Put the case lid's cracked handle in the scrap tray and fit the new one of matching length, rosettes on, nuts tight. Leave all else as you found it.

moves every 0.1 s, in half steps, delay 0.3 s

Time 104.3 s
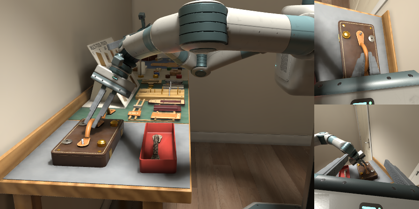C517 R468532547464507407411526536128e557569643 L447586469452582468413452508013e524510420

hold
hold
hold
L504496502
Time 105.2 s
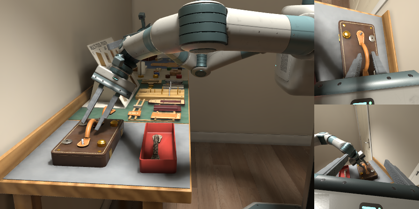C517 R468532547464507407411526536128e557569643 L447586469452582468413452508034e524510420

L510452494528478481500e508480489
L482462470538468473500
L455476445542462469500
L436494430543462467500
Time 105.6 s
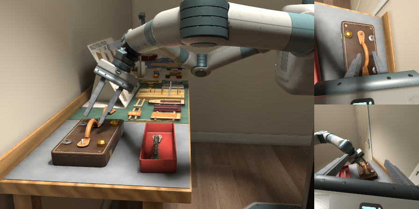C517 R468532547464507407411526536128e558569643 L450581470454583469412453504038e524507420

L428508424541460468500
L436524433535462469500
L447540443531462469500
L464550457527466472500
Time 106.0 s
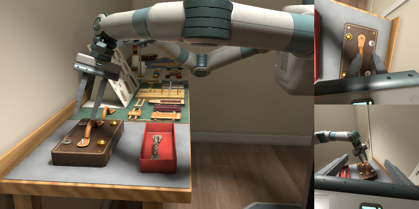C517 R468532547464507407411526536128e557569643 L443578463474595482407471478038e525507419

L480554473521472475500
L493546487514478483500
hold
hold
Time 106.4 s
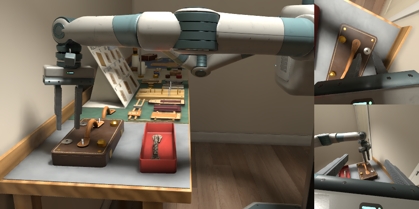C517 R467532547464507407411526537128e557569643 L434585453496600497411495455038e519515430

L504502500501498498500
hold
hold
hold
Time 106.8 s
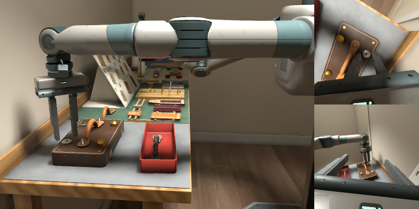C517 R468532547464507407411526536128e557569643 L434588453500600500414500450038e518518434

hold
L504506500
L504514500
L504520500
L503520499
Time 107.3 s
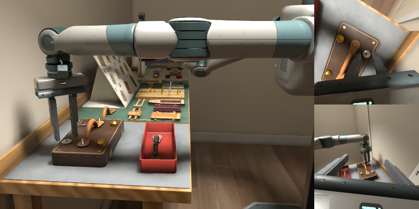C517 R468532547464507407411526536128e557569643 L434589453501600500414501450038e517518435

hold
L502506501
L504500502
L504498502499500502462
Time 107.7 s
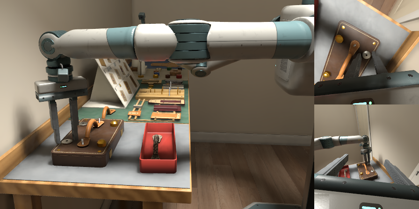C517 R468532547464507407411526536128e557569643 L434591453501600500414501450038e517520435

hold
hold
hold
L504498500
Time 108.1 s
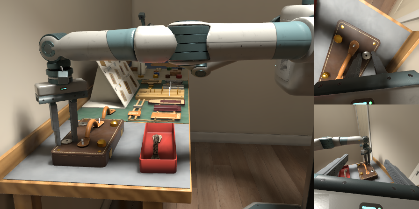C517 R468532547464507407411526536128e557569643 L434593453501600500414501450028e517520435

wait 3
L504490500
L504482500
L511462497
L523448492
